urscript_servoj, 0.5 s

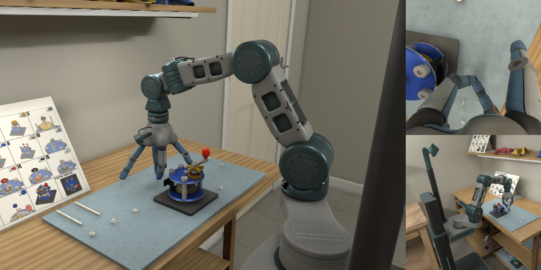R joints 60 -69 25 89 1 65 44, 558 -75 56, 0 0 -100, 82 -57 0, 0, tips 0 -5 157, 106 0 152, 0 10 158, -105 0 152. Torso joints 522. Base. Camera -105 641 507, 55 -77 -32, -81 -58 2
servoj([1.0419, -1.2088, 0.4426, 1.5616, 0.0104, 1.1368, 0.7676])
rq_move(255)
set_thumb([0.000, -0.005, 0.157])
set_index([0.106, 0.000, 0.152])
set_middle([0.000, 0.010, 0.158])
set_ring([-0.105, 0.000, 0.152])
set_torso([0.522])
set_base([0.000, 0.000, 0.0000])

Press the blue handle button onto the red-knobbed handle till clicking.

servoj([1.0447, -1.2473, 0.2012, 1.5942, 0.0199, 1.3476, 0.7929])
set_thumb([0.000, 0.008, 0.149])
set_index([0.098, 0.000, 0.156])
set_middle([0.000, -0.011, 0.145])
set_ring([-0.098, 0.000, 0.155])
set_base([0.000, 0.000, -0.0002])
